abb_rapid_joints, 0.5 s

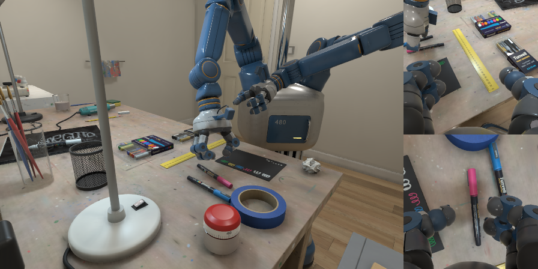R joints 14 48 -18 90 43 22 -3, 572 -350 65, 42 16 -89, 46 -89 5, 33, tips 0 -29 108, 15 27 109, -15 27 109. L joints 6 74 48 130 12 -44 8, 339 -235 156, 34 -81 -47, -92 -38 0, 69, tips 0 47 116, 15 -45 118, -15 -45 118. Torso joints 147. Camera 1102 -403 304, -94 2 -33, 2 100 2
T_ROB_R: MoveAbsJ [13.7,47.7,-18.5,90.2,43.0,22.1,-2.9], vmax, fine, tool0;
T_ROB_R: g_MoveTo 33.2;
T_ROB_R: Set_thumb [0.0,-28.8,107.6];
T_ROB_R: Set_index [15.2,27.1,109.0];
T_ROB_R: Set_middle [-15.4,26.8,109.2];
T_ROB_L: MoveAbsJ [6.1,73.8,47.5,129.6,11.7,-43.6,8.0], vmax, fine, tool0;
T_ROB_L: g_MoveTo 69.0;
T_ROB_L: Set_thumb [0.0,46.7,116.1];
T_ROB_L: Set_index [15.2,-45.0,117.5];
T_ROB_L: Set_middle [-15.2,-45.0,117.5];
Set_torso [146.6];

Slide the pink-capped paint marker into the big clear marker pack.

T_ROB_R: MoveAbsJ [2.3,61.4,-33.2,75.3,33.3,30.7,10.4], vmax, fine, tool0;
T_ROB_R: g_MoveTo 28.3;
T_ROB_R: Set_thumb [0.0,-26.1,107.2];
T_ROB_R: Set_index [15.2,25.0,108.7];
T_ROB_R: Set_middle [-15.4,25.6,109.3];
T_ROB_L: MoveAbsJ [6.1,73.8,47.5,129.6,11.8,-43.6,8.0], vmax, fine, tool0;
T_ROB_L: g_MoveTo 69.6;
T_ROB_L: Set_thumb [0.0,46.9,115.7];
T_ROB_L: Set_index [15.2,-45.4,117.1];
T_ROB_L: Set_middle [-15.2,-45.4,117.1];
